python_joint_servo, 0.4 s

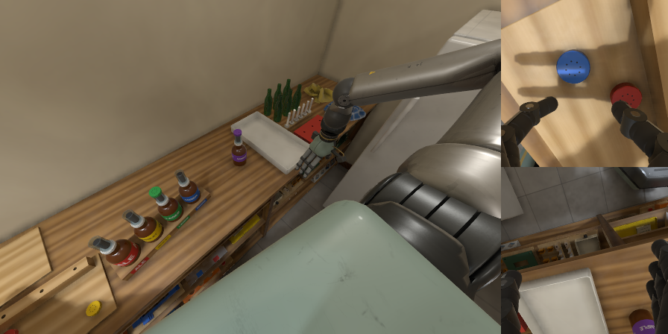R joints -12 111 -14 117 -57 6 29, 360 -502 1098, 0 -1 -100, 0 100 -1, 126, tips 0 -75 145, 23 74 147, 0 74 147, -23 74 147. L joints 80 72 -127 57 -48 21 -112, 388 700 934, -1 -1 -100, 96 -27 -1, 55, tips 0 37 145, 23 -99 132, 0 -35 147, -23 -103 129. Torso joints 934. Base. Camera 117 -38 1653, 52 -32 -79, -52 -85 0
right.servo_j([-0.214, 1.940, -0.249, 2.048, -0.995, 0.106, 0.506])
right.gripper.move(0.126)
right.move_thumb(0.000, -0.075, 0.145)
right.move_index(0.023, 0.074, 0.147)
right.move_middle(0.000, 0.074, 0.147)
right.move_ring(-0.023, 0.074, 0.147)
left.servo_j([1.397, 1.257, -2.213, 0.995, -0.837, 0.364, -1.946])
left.gripper.move(0.055)
left.move_thumb(0.000, 0.037, 0.145)
left.move_index(0.023, -0.099, 0.132)
left.move_middle(0.000, -0.035, 0.147)
left.move_ring(-0.023, -0.103, 0.129)
torso.move(0.934)
base.move(0.000, 0.000, 0.000)

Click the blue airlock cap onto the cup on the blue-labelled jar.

right.servo_j([-0.213, 1.940, -0.251, 2.049, -0.995, 0.105, 0.505])
left.servo_j([1.284, 1.204, -2.220, 0.828, -0.752, 0.479, -1.945])
left.move_thumb(0.000, 0.037, 0.146)
left.move_index(0.023, -0.103, 0.128)
